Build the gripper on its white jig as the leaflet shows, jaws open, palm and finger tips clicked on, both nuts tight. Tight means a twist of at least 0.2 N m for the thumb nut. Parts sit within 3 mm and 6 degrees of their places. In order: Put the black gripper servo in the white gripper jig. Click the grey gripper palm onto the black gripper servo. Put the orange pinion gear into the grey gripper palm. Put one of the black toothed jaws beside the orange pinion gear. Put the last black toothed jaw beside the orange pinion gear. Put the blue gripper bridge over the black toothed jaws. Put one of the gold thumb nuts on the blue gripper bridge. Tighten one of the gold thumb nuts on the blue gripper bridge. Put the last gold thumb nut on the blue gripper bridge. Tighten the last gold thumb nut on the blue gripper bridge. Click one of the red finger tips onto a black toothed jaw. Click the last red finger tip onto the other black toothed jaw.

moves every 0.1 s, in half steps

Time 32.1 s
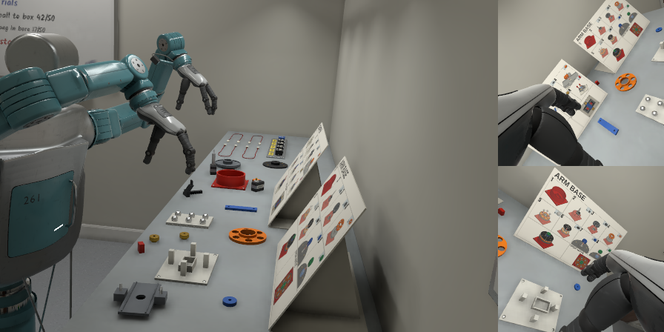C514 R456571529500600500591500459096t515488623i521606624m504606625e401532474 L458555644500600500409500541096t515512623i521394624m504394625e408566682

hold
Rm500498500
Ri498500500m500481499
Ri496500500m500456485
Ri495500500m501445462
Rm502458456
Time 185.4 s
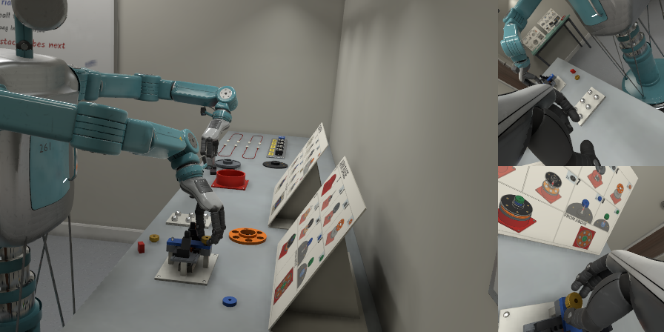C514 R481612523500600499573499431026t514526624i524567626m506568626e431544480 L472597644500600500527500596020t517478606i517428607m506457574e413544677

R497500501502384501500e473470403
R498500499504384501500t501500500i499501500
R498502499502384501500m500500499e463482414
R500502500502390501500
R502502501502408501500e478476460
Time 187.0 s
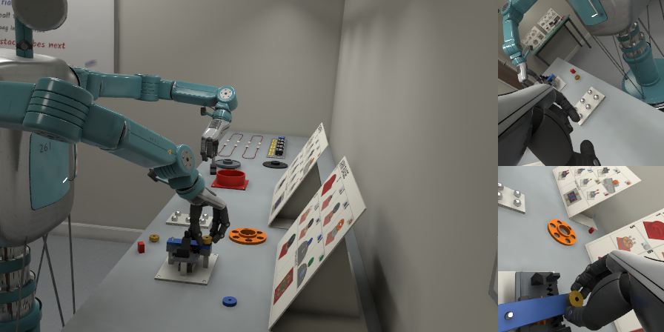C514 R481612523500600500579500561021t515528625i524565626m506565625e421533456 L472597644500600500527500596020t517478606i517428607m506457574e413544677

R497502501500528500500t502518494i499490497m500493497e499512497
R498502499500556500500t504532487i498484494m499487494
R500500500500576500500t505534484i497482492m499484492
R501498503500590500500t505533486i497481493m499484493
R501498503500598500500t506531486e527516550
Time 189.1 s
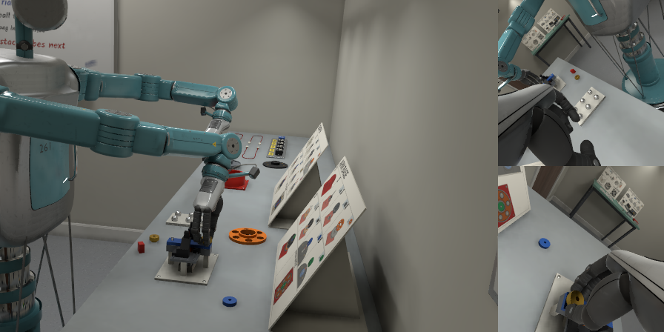C514 R481613523500600500464500407016t516531624i524563626m505563625e430552509 L472597644500600500527500596020t517478606i517428607m506457574e413544677

Rt504519494i498488496m500492497
R502498501500498500500t502513496i499492497m500495498
R502498501500494500500t501504499i499498499m500498499
R500498500500486500500t500499500i499501500m500501500
R501498498500458500500t500499500i499501500m500501500
R500496500500432500500t500499500i500502500m500502500
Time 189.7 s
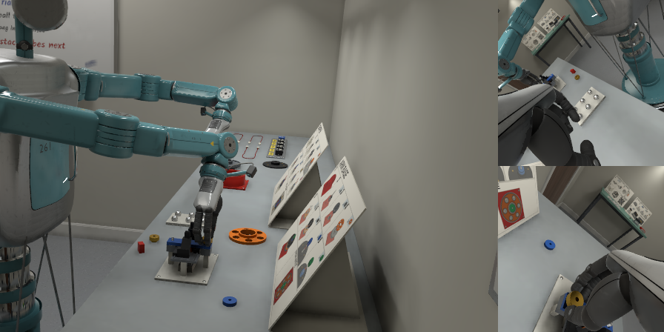C514 R481612523500600500479500402021t516528624i523565626m505564625e431551504 L472597645500600500527500596020t517478606i517428607m506457574e413544677

R500496500502414501500t500499500i500502500m500502500
R498498499502400501500t500497500i500503500m500503500e502474407
R498498499500388500500
R498500499499384502500m500501500
R497500501501384503500i500501500e480468401
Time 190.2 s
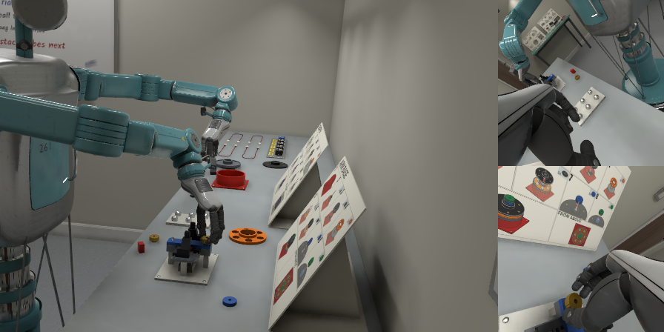C514 R481612523500600499566499425027t516525624i523568626m505568625e431545480 L472597644500600500527500596020t517478606i517428607m506457574e413544677

R497500501501384503500
R498500499502384501500m501500500e466476407
R498502499502384501500m501501500
R500502500502390501500e466482435
R500504500502408501500t499500500e479476463
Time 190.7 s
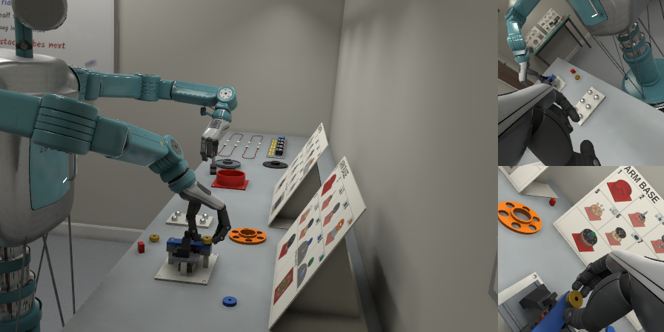C514 R480612523500600499598501521028t516525624i523569626m506568625e422539458 L472597644500600500527500596020t517478606i517428607m506457574e413544677

R503502499504426501500
R503500499504436501500e497476497
R504498499502458501500
R504498499501484498500
hold
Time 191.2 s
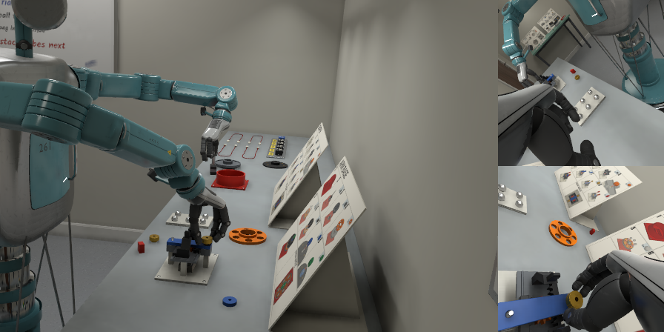C514 R481612522500600500577500563028t515525624i523569626m506568625e421534456 L472597644500600500527500596020t517478606i517428607m506457574e413544677

R500502500500500500500
hold
hold
R500500500500502500500t500502500i500496500m500498500
R500500500500504500500t500505500i500494500m500495500
R500500500500506500500i500494499
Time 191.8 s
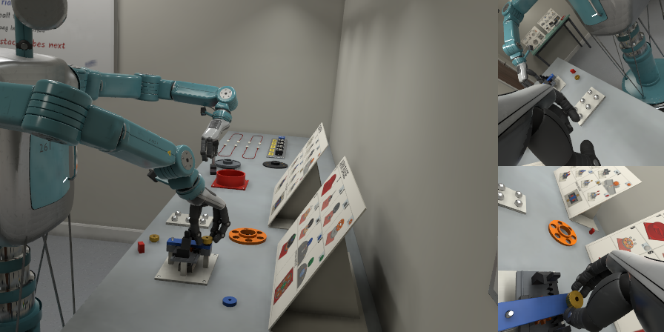C514 R481612522500600500578500562024t515527624i523566626m506566625e421534456 L472597644500600500527500596020t517478606i517428607m506457574e413544677

R500500500499510502500t500504500m500495500
R498500499499536502500t501506499i500495499m500498499e502514501
R498500499500564500500t502519494i499489497m500493497
R500500500501582498500t504530487i498484494m499487493
R502500501499592497500t505531486i497483493m499485493
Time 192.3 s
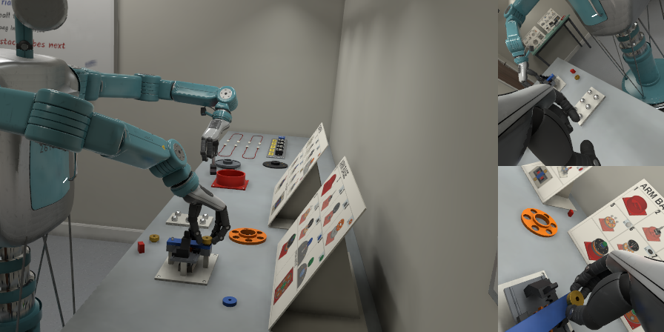C514 R481613522499600500597501526017t514531624i525563625m506564625e422538457 L472597644500600500527500596020t517478606i517428607m506457574e413544677

R502498501498598499500t504529488i496482494e530514558
R502498501500600500500i496483494
R502498501498600499500t504527489m500486494
R500498500498600499500t504524491i498486495m500489496e527518584
R500498500498602499500t504520493i498488496m500491497
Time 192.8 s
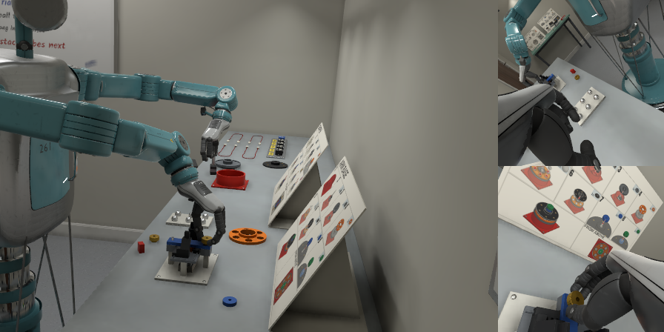C514 R481613523500600500580501440016t514531624i524562625m506563625e430544474 L472597644500600500527500596020t517478606i517428607m506457574e413544677

R502500501498602499500t504517494i498489497m499492497
R502500501498600499500t503515495i498491497m499493497e510524589
R500500500500598500500t503513496i498492497
R500498500500594500500m500494498
R500500500500586500500t503516495i498490497m500493497
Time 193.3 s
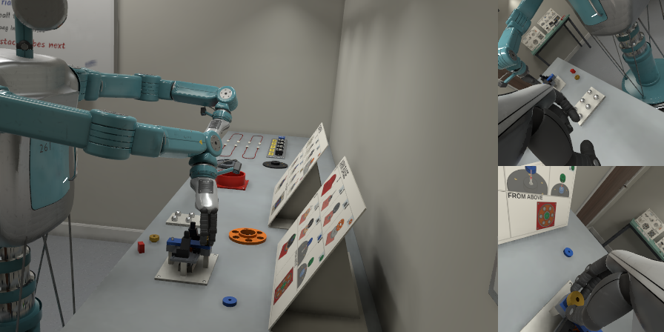C514 R481613523500600501501501400017t514530624i524562625m506563625e432550497 L472597644500600500527500596020t517478606i517428607m506457574e413544677

R502500501498574499500t504522493i498488496m500490496
R500498500498548499500t504524491i498486495m500489495
R500498500
Rt504521493i498487496m500490496
Rt503516495i498490497m500493497
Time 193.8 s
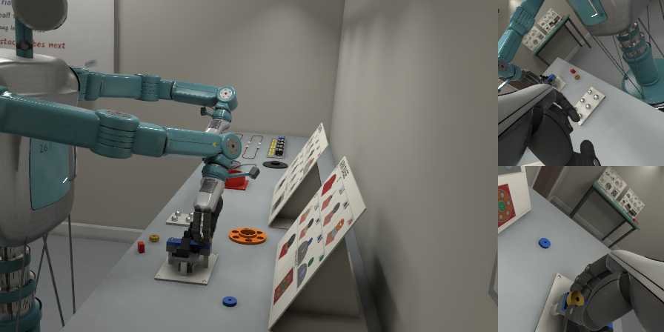C514 R481613523500600500465500406017t515531624i524562625m506563625e430552509 L472597644500600500527500596020t517478606i517428607m506457574e413544677

Rt503515495
R501500498500500500500t503514496i498491497
Rm500494497
R501498498
Rm500494498
hold
Rt503516495
hold
R503498499500498500500t502509498i499495499m500496499
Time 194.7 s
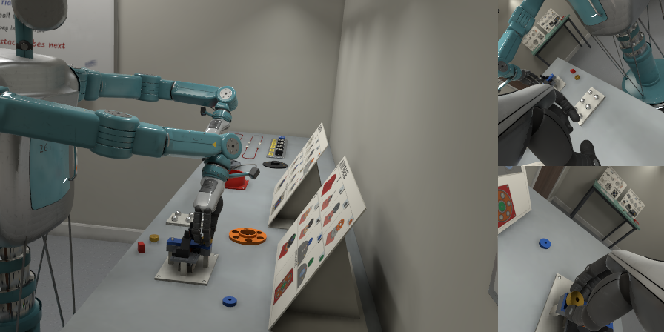C514 R481613523500600500465500406017t515530624i524562625m506563625e430552509 L472597644500600500527500596020t517478606i517428607m506457574e413544677

R500500500500494500500t500501500i500499500m500499500
R500498500500478500500t500499500i500501500m500501500
R500498500500450500500t500499500i500501500m500502500e510486444
R500498500500426500500t500498500i500502500m500502500
R498498499500410500500t500498500i500503500m500503500
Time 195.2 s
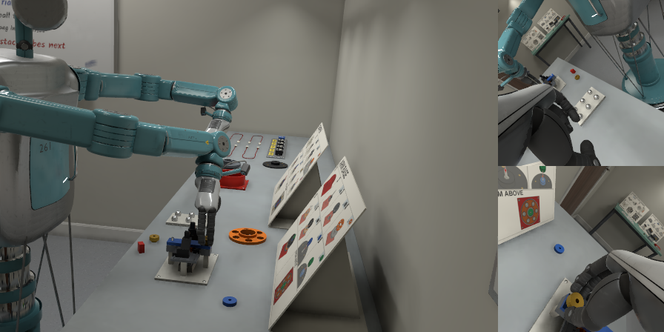C514 R481612523501600500498500400022t515527624i524564626m506565625e432550498 L472597644500600500527500596020t517478606i517428607m506457574e413544677

R498498499501396503500t500497500
R498498499501386503500t500498499e493466402
R497498501502384501500
R497500501502384501500
R498500499502384501500t500501501i500502500e471474404
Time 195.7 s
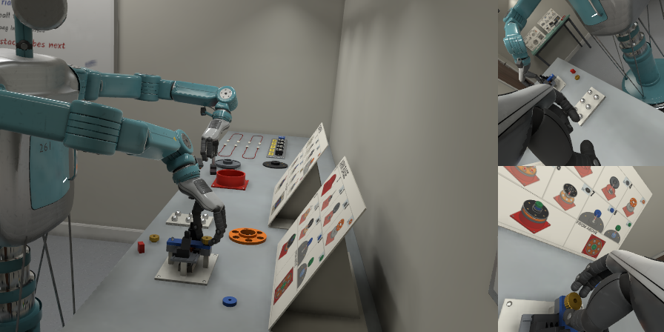C514 R481612522500600500584500446027t515524624i524566626m506568626e429543473 L472597644500600500527500596020t517478606i517428607m506457574e413544677

R500500500502384501500t500501501
R500502500502384501500e464480423
R500502500502396501500
R500502500502416501500i499500500e483474470
R503502499502430501500
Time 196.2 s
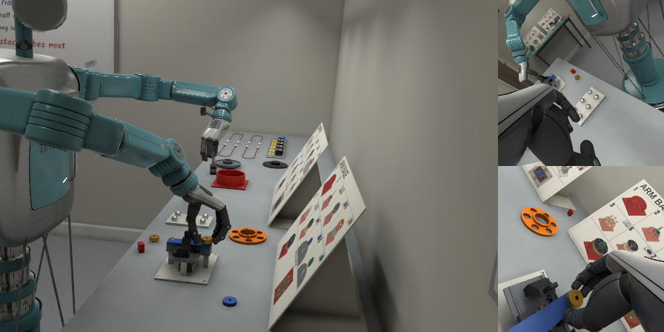C514 R480613522500600499592501539027t515525625i524568626m506568626e421537456 L472597644500600500527500596020t517478606i517428607m506457574e413544677

R504500499502440501500
R504498499503464499500
hold
Re501496503
hold
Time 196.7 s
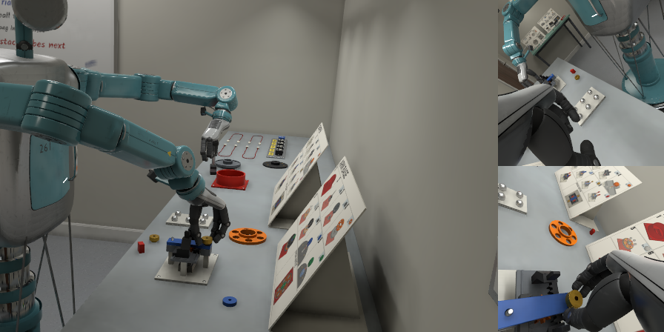C514 R481612522500600500577500564027t515525625i523568626m506568626e421534455 L472597644500600500527500596020t517478606i517428607m506457574e413544677

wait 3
R499500502
hold
hold
Rt500501500i500498500m500499500
R499500502500502500500t500506500i500494500m500494500
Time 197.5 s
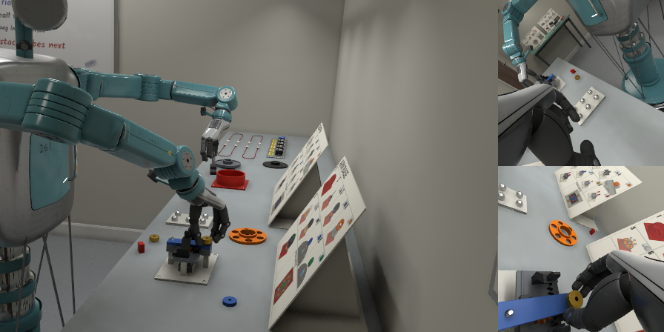C514 R481612522500600500577500563027t515526625i523568626m506568626e421534456 L472597644500600500527500596020t517478606i517428607m506457574e413544677

R499500502500504500500i500494500
R499500502500504500500t500505500i500495500m500495500
R500502500499510502500t501508498i500496498m500497498
R498502499499536502500t502522492i499489496m499491495e499514497
R498502499500564500500t504531487i498485494m499486493
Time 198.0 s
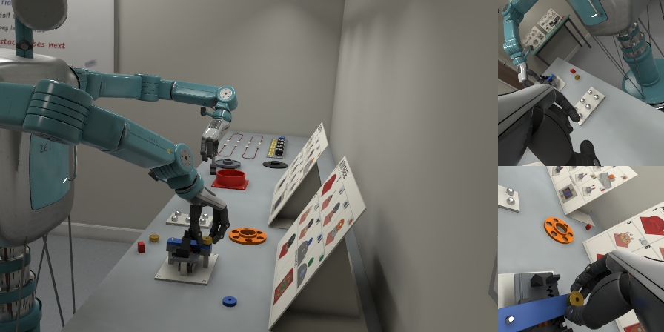C514 R481613523499600500585501553018t515530624i524563625m506564625e421535456 L472597644500600500527500596020t517478606i517428607m506457574e413544677

R500500500498582499500t504528488i497486495
R501500503498592499500t504529487i497484494m500485493e524518540
R501498503499598497500
R502498501499602497500
R500498500500602500500t504528489i497485495e530516577
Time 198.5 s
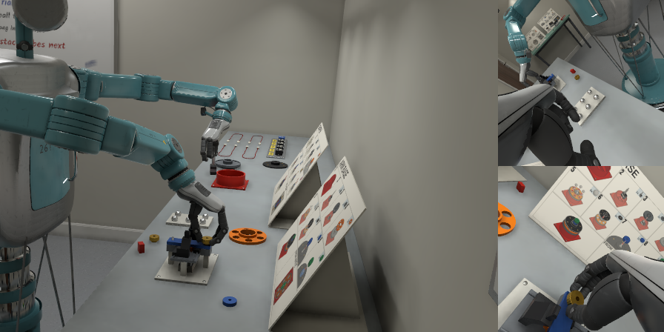C514 R481613523500600500596500472016t514531624i525562625m507563625e427541466 L472597644500600500527500596020t517478606i517428607m506457574e413544677

R500498500500600500500t505526489i497486495m498486494
R502498501498594499500t505525490i497487495m498487494
R499498502498580499500t505523491i497488496m499488495
R499498502497570501500t505522492i497489496m500489495e509514565
R500498500497568501500
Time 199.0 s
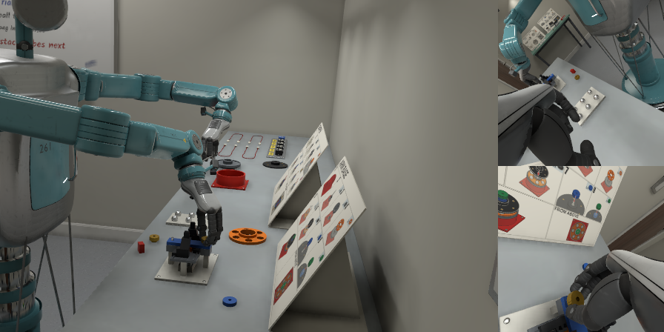C514 R481613523500600500548500412017t514531624i524562625m506563625e432546485 L472597644500600500527500596020t517478606i517428607m506457574e413544677

R500500500500568500500
R500500500500566500500
R500498500500566500500t506523491
R499498502498566499500t508524491i497488496m499488495
R499500502498552499500t509525491m499487495
